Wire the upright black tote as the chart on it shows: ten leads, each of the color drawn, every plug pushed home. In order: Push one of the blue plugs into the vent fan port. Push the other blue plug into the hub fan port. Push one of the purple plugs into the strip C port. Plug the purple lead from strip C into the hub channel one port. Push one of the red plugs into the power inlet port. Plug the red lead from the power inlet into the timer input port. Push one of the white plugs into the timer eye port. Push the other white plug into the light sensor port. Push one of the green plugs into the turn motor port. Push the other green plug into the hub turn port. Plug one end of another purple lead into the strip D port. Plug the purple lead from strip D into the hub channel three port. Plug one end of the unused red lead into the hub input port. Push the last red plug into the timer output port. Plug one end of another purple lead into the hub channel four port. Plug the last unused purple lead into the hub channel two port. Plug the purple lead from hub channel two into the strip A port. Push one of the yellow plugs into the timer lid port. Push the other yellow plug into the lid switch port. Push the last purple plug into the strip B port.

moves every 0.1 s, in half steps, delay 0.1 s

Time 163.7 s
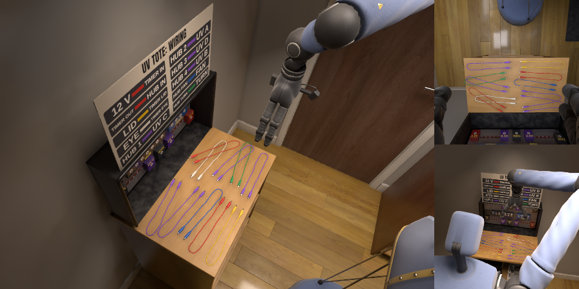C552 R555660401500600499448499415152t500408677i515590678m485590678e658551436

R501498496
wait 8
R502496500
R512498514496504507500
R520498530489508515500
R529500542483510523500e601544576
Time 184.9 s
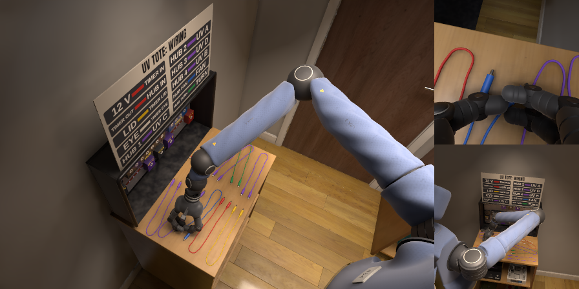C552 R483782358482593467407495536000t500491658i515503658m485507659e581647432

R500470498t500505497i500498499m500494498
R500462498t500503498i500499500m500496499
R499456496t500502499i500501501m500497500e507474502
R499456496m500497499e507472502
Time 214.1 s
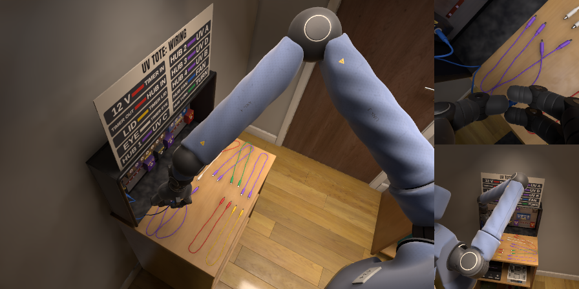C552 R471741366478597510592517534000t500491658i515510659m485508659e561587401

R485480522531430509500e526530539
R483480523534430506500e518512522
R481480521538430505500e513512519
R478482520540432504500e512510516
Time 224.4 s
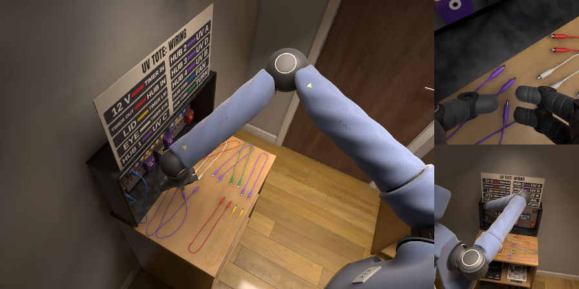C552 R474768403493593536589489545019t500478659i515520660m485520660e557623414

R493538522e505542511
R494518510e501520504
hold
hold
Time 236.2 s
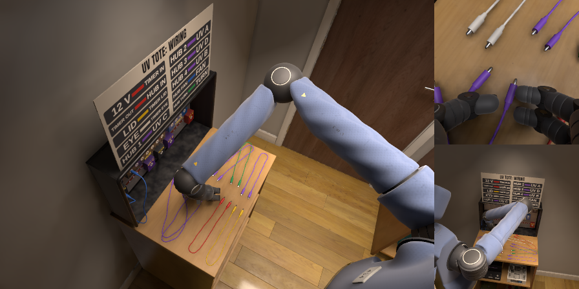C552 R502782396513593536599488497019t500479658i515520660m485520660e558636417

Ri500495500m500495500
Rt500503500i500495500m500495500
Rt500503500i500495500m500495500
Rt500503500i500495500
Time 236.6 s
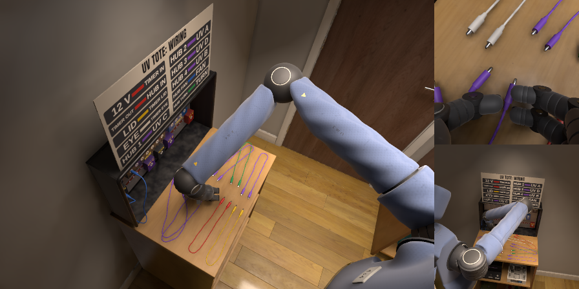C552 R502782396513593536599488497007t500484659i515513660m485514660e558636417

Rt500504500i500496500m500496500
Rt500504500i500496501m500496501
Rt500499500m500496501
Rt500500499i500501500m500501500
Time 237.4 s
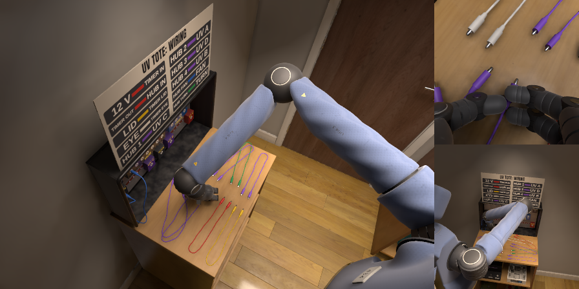C552 R502782396512593535599488497000t500489658i515505658m485510659e558636417

R501498498t500509494i500497498m500491496
hold
Rt500510494i500498499
Rt500507496i500500501m500493497
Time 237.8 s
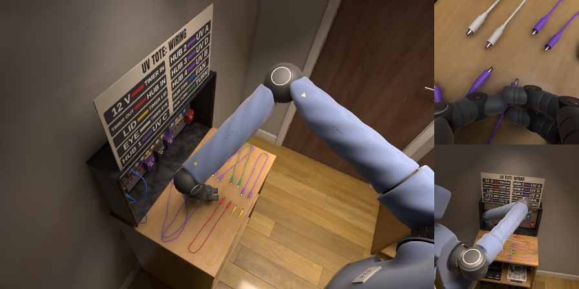C552 R502782396512593535599488497000t500489658i515503657m485511659e558636417

Rt500508495i500499500m500492497
Ri500498499m500491496
Rt500510494i500497498m500490496
hold
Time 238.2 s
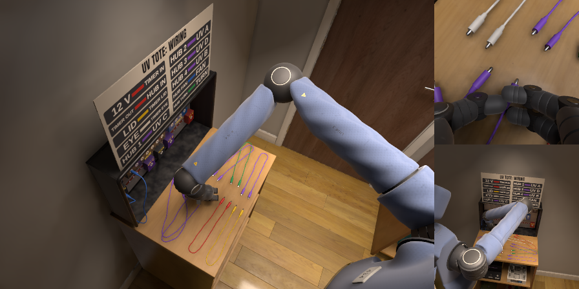C552 R502782396513593535599488497000t500489659i515503657m485511659e558636417

R501490498
R501482498i500497499
R500470498t500507496i500498500m500492497
R499462496t500504498i500500501m500496499
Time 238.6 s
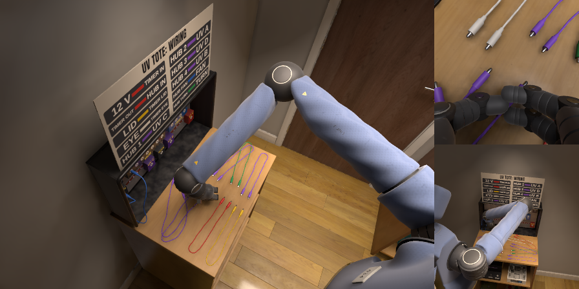C552 R502780396513593536599488497000t500491658i515503657m485507659e558635417

R499454496m500498500e498452490
R499456496e491438482
R500470498t500505497i500499500m500497499e495460487
R500488498t500504497
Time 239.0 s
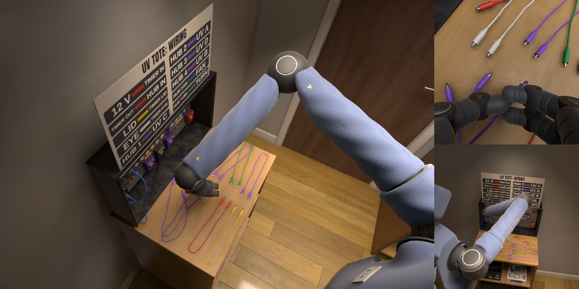C552 R502772396512593536599488497000t500491658i515503658m485506659e558625415

hold
R500498498500502500500
hold
hold
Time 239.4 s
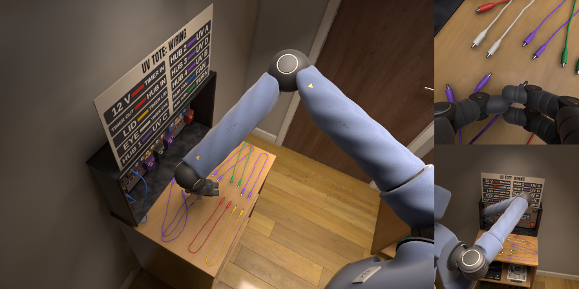C552 R502771396513593535599488496000t500491659i515503658m485506659e558623415

R499474494498498500500
R496448493492498502500
R494424493479494507500t500505497i500498500
R496412493468490512500e607446558
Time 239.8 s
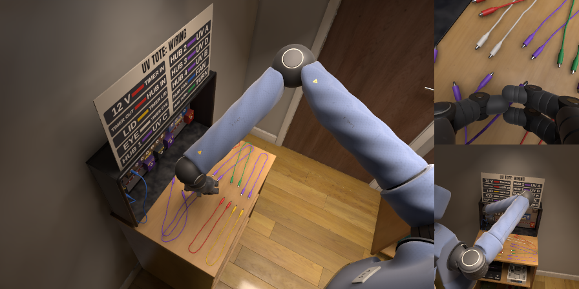C552 R501764395511594532599489498000t500491659i515503658m485506659e561620416

R499406494459488518500t500506496i500497499m500496498e631442562
R498410492456486521500t500507495m500495497e644462565
R496416493457482525500t500508495i500496498m500494497e653488567
R495422495458482529500t500509494i500495497
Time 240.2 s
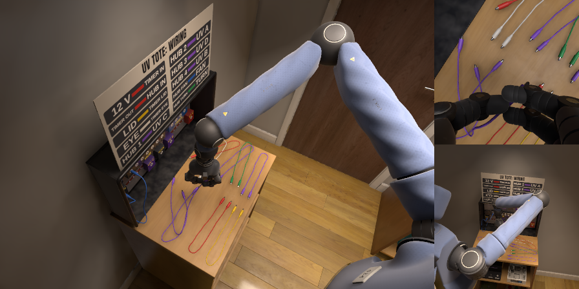C552 R500746393496600505600504509000t500492659i515503658m485506659e586608428

R494426493458482531500t500510493i500494497m500493496
R496426493457480535500
R496426491459480541500
R495426489460480547500e645568536
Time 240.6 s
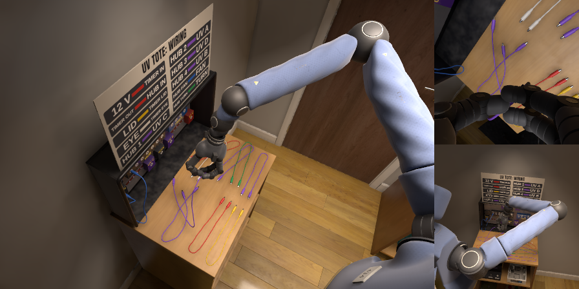C552 R499730392474593474593531518000t500492659i515502658m485506659e617612440

R492424485462478553500e641578529
R490422484464480561500e630590519
R488422484466482564500
R489424482471484567500
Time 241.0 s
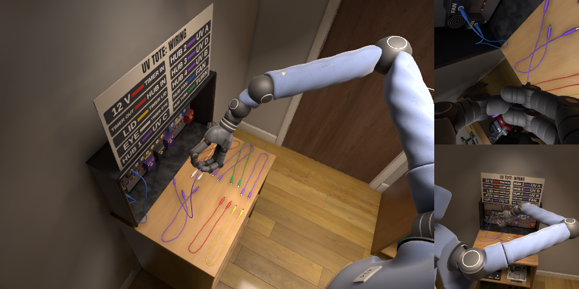C552 R496713388448568448571568518000t500492659i515502658m485506659e645625446

R489426480476486568500
R489424480481490571500
R487424481484494570500t500508495i500496499m500494498e549586496
R486422479486498569500t500505497i500498500m500496499e532584496
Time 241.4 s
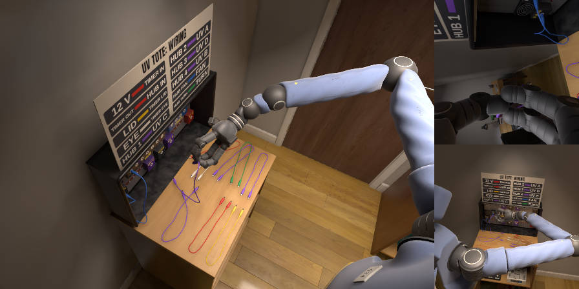C552 R493695385430529435529595511000t500492659i515502658m485506659e662644446

R486418477489500571500t500503498i500500501m500498500e514584497
R486416477493502570500e497582497
R484412475494506567500e481574499
R483406473495508563500i500499499m500498499
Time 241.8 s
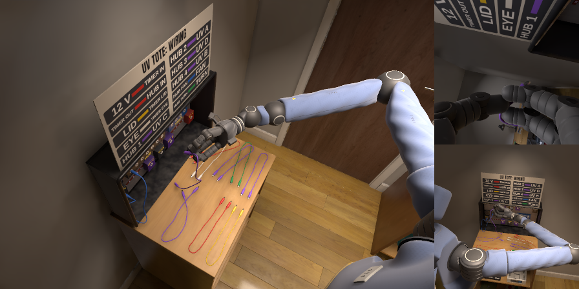C552 R490677381425490434481598507000t500492659i515503659m485506659e665658446

R482400469498508556500t500504497i500498499m500497499
R481398472498508540500t500505497
R483406473498504523500e470502503
R488422478499502511500t500506496i500497499
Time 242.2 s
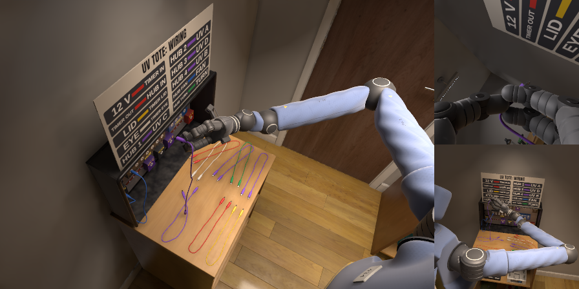C552 R487655376429466438451587508000t500492659i515503659m485506659e657667446

R490442484m500496498
R495470489
R499488494i500498499m500497499
R499496496
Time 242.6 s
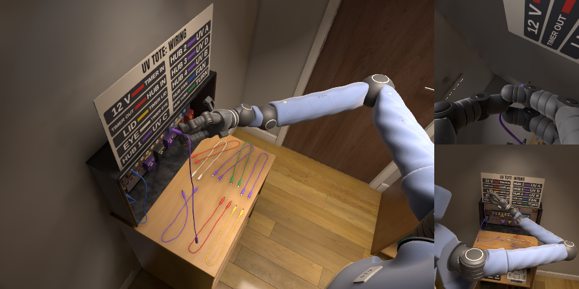C552 R485645374430464439448585508000t500492659i515503659m485506659e654663447

hold
hold
hold
hold
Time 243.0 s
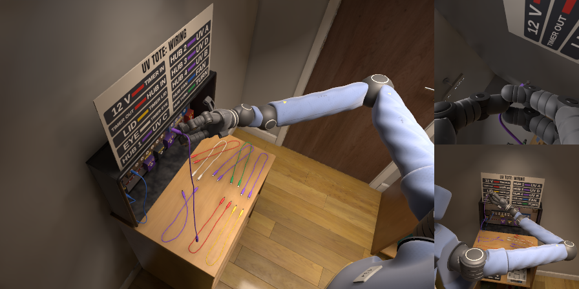C552 R485645374430463439448585508000t500492659i515503659m485506659e653664447

R500496494
hold
R501498496
hold
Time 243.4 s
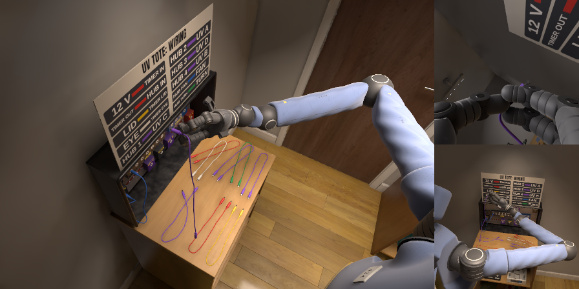C552 R485645373430463439448585508000t500492659i515503659m485506659e653664447

hold
hold
hold
hold
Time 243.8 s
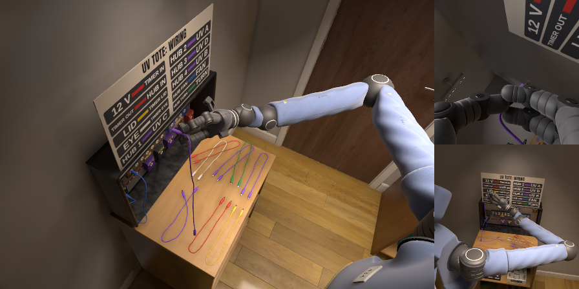C552 R485645373430463439448585508000t500492659i515503659m485506659e653664447

hold
R499500496
R499520496
R501548496502502500500
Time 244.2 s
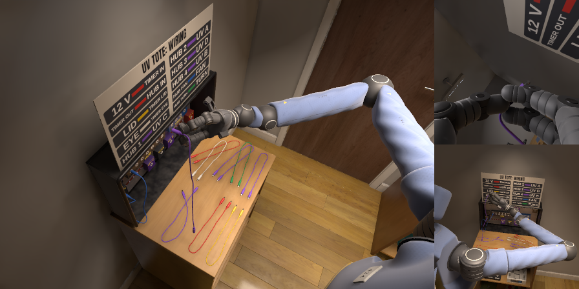C552 R485646373430463439448585508000t500492659i515503659m485506660e653664447

R501576496504504501500e505530497
R500596498506508500500e503530495
R497614505510510500500m500496498
R497620513514512499500
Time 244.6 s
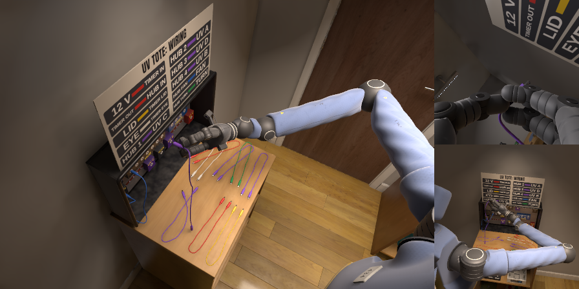C552 R485664374427465441448585513000t500492659i515503659m485506660e654669446

R496618526516514498500
R497614536517516496500e513522495
R494614543519518495500e509516496
R493610545520518497500i500497498e507518496
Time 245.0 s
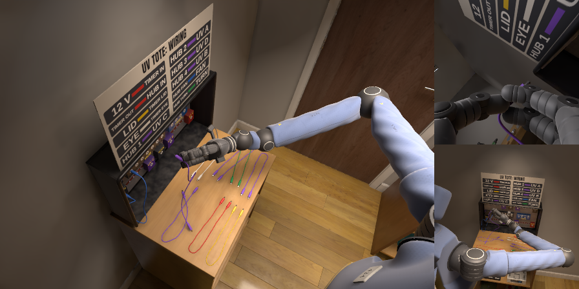C552 R484690381421473445452583529000t500492659i515503659m485506659e656676445

R493612547520516497500t500507495i500496498m500495498e503522495
R493610545519516495500t500508494m500494497
R493610545521516495500t500509494i500495498m500493497
R495610545521516495500i500495497
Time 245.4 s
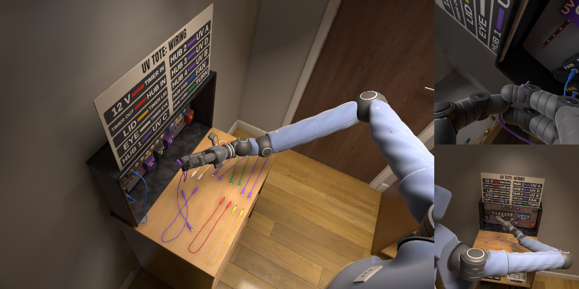C552 R482715392414482452458578546000t500492659i515502659m485506659e656680444

R495610545521516495500t500508494m500494497e490526494
R491608546519514493500t500509494e483522496
R483610546519512493500m500493497e474528494
R469608541517512494500t500508495i500497498m500495497e459536492
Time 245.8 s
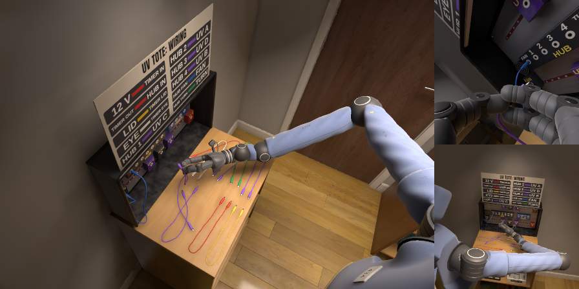C552 R480739402409492459466572561000t500492659i515502659m485505660e654686443

R438586532515510494500t500505497i500499500m500497499
R408564521513510495500t500504497m500498499
R398546511i500499500
R409534506504504499500
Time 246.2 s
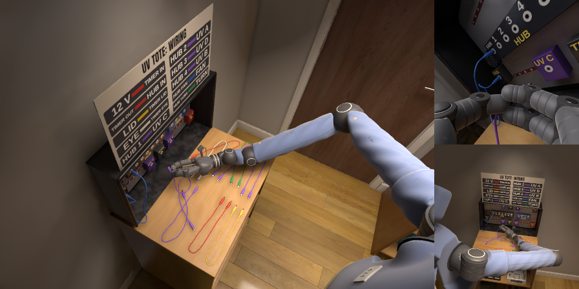C552 R466758409407499464472566570000t500492660i515503659m485505660e640694440

R429520503
R453512501
R475504500
hold
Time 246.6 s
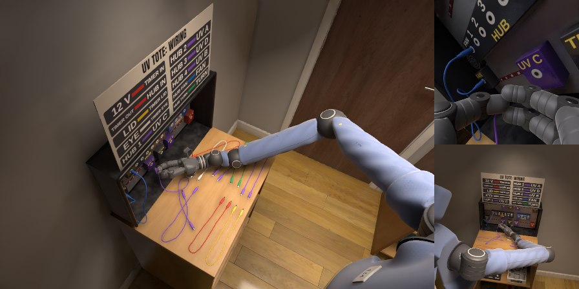C552 R452763411406499465473565571000t500492660i515503659m485506660e625700437

hold
hold
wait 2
R500496498
R500496500
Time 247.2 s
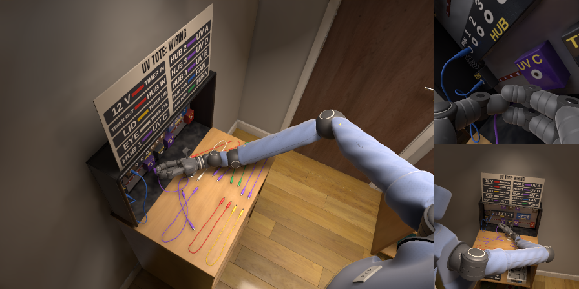C552 R452763411406499465473565571000t500492660i515503659m485506660e624700436

hold
hold
hold
R498496500502500500500
R497496503504500501500
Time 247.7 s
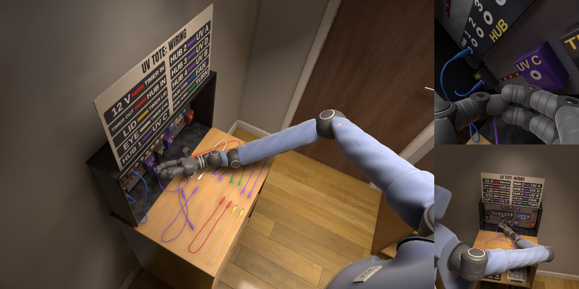C552 R452763411406499465473565571000t500492660i515503659m485506660e624700437

R498496507506500500500
R495498505506500500500
R495496503
R494498500
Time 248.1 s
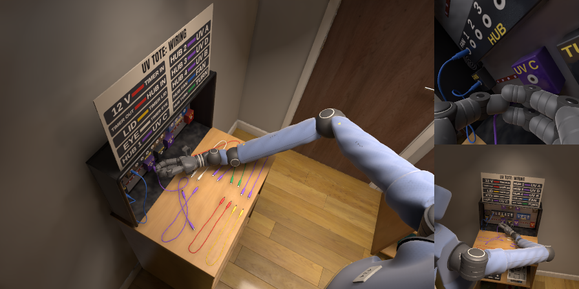C552 R451763413406500465473562573000t500492660i515503659m485506660e623699437

R492496502
R492496500
R494498500
R492498502
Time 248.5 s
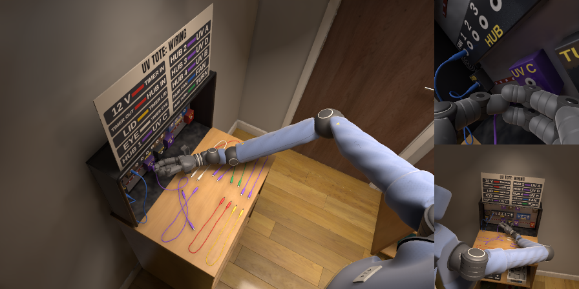C552 R449763413406500465473562573000t500492660i515503659m485505660e622699437

R501496498
R501496498
hold
hold
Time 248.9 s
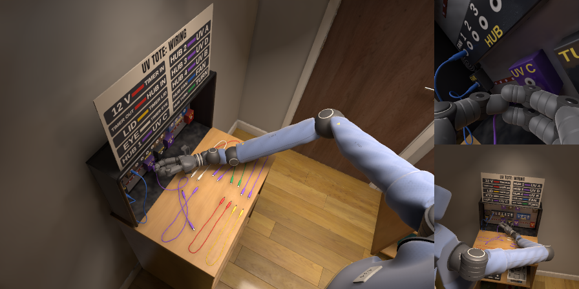C552 R450763414406500466473562574000t500491660i515503659m485505660e622699437

hold
hold
R503498495
R504496493
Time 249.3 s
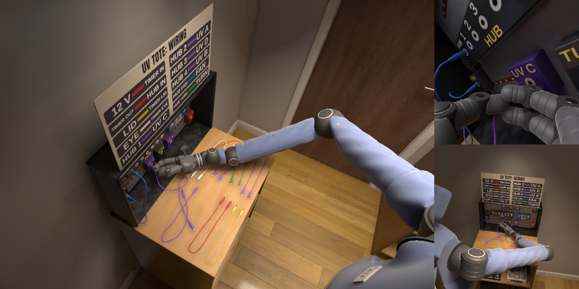C552 R449763414406500465473562573000t500491660i515503659m485505660e622699437

R502486491
R497474488
R494478493
R492490500
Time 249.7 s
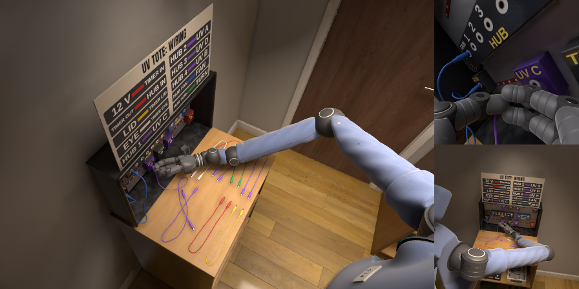C552 R450761412406500465473562573000t500492660i515503659m485505660e623698437

R494498510
R497500513
R500498515
R499498513
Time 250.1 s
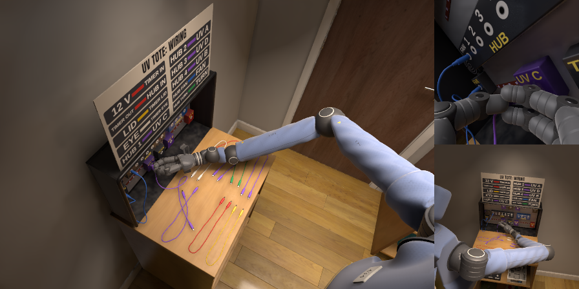C552 R449760413406500465473562573000t500491660i515502659m485505659e623698437

R498498507500500500500
hold
hold
R501496498
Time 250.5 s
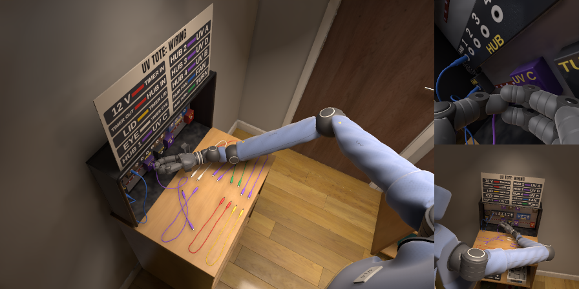C552 R450760415406501466474563573000t500491660i515502659m485504659e623698437

R505494495
R500492485
R495488479
R492490485
